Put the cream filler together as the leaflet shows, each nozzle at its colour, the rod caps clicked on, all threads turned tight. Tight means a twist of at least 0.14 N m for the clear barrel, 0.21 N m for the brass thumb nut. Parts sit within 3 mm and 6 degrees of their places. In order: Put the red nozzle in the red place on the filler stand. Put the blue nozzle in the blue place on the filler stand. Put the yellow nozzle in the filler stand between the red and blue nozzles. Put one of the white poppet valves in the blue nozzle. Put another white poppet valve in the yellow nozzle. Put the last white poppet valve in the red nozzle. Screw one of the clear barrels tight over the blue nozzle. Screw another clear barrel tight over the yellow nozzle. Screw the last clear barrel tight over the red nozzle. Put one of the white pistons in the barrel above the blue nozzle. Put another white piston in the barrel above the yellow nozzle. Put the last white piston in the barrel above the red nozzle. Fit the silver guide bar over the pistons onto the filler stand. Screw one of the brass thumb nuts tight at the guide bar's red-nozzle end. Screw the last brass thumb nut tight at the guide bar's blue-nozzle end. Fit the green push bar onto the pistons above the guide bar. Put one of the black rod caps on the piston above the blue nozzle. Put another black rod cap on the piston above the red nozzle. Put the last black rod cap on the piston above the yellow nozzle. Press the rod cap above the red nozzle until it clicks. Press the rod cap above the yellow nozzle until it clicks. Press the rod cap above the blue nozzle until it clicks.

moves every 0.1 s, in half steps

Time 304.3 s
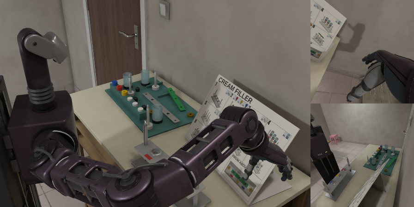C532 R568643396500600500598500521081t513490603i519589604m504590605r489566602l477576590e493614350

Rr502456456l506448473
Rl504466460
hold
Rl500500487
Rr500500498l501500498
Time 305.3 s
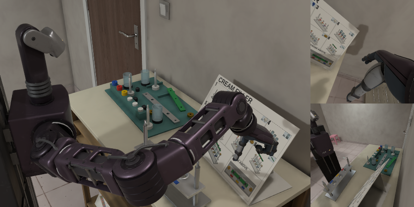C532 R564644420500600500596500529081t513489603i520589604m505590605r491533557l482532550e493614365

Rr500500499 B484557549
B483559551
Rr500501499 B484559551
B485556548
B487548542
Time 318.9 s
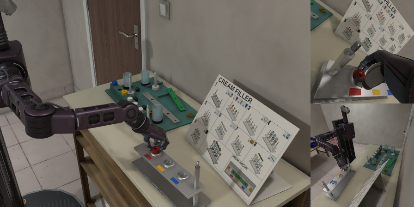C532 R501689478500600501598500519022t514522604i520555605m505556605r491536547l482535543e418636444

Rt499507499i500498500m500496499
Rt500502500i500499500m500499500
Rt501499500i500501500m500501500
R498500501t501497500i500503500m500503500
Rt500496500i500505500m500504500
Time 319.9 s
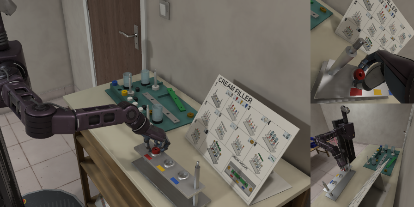C532 R501689478500600501598500519032t513517605i520561605m505562605r492535550l481534545e418636444

R497396504i500501500m501501500r500500503l500499502
R494368516499498498500r500501503
R487370533500494500500t500497500i500503500m500503500r500500502l500500501
R477400567498486501500e511466513
R464430597498480501500m500502500l501500501
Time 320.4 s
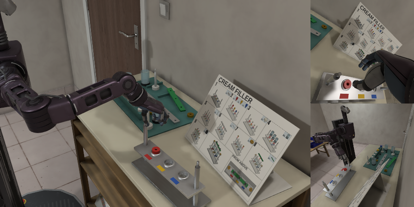C532 R500664482501600501598499522035t513516605i520563605m505564605r492535554l482533547e418630445

R456458621500476500500t500499500r500499501l501500501
R453478629500474500500l500500501
R452494632501474502500l500500501
R452502632501474502500r500500501l500500501
R454510631500474500500e539482544
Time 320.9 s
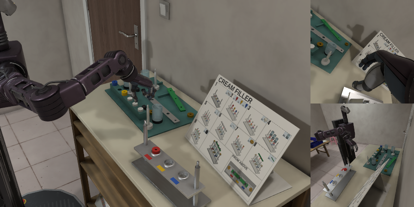C532 R488657514500600500590500543038t513514605i520564605m505565605r492534555l482533549e425625452

R454514631500474500500e539476548
R451518630500474500500l500500501
R451520630503474501500
R452524627503474501500
R453526629502474499500
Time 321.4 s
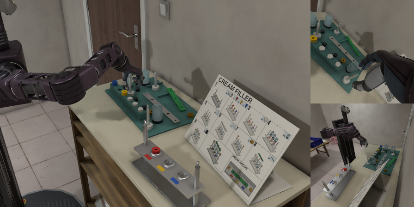C532 R476662546500600500578500562038t513514605i520564605m505565605r492534556l482533550e436620468

R453530629500476500500
R454532626500476500500e539498595
R454532626500474500500e533498602
R454534626502474499500
R453536624502476499500
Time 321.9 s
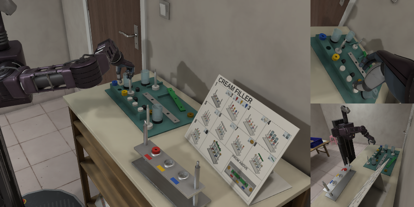C532 R465670578500600500563500578038t513514605i520564605m505565605r492534556l482533550e445620492

R453540624502476499500
R453540624502476499500
R455542624500476500500
R455546624500474500500
R456552621502476499500
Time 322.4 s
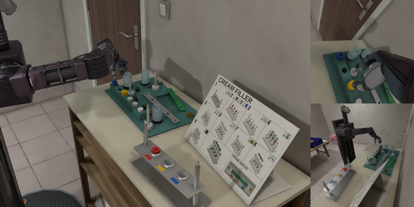C532 R454680608500600499545501589038t513514605i520565605m505565605r492534556l482533550e447627520

R458560616502476499500
R462564600502480499500
R475546563502488499500
R490520525
hold
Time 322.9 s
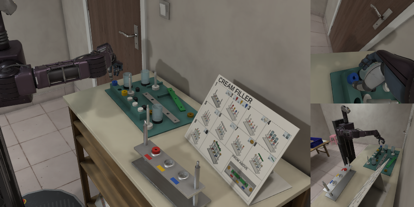C532 R446692629499600500533500595038t513514605i520565605m505565605r492534556l482533550e441637539

hold
hold
hold
hold
R499500498
hold
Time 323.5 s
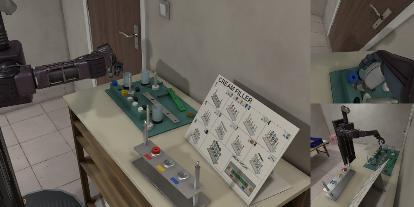C532 R447692628500600501533500594038t513514605i520565605m505565605r492534556l482533550e442637539

hold
hold
R498520501
R498540501t500504500i500496500m500496500
R498542501t500505500i500498500m500498500r500500499
R498526501i500496500m500496500r500499500
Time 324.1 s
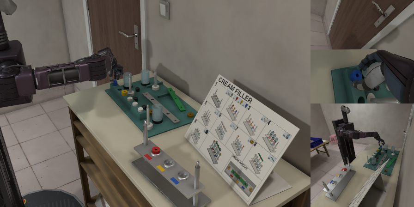C532 R447698628500600500533500594033t513516605i520562605m505562605r492534556l482533550e441641539

R498512501t500505500i500496500m500495500r500499500
R497504499499500498500t500505500i500496500r500500501
Ri500496500m500495500
Rt500499500i500496500m500495500r500501500
Rt500499500i500495500m500499500
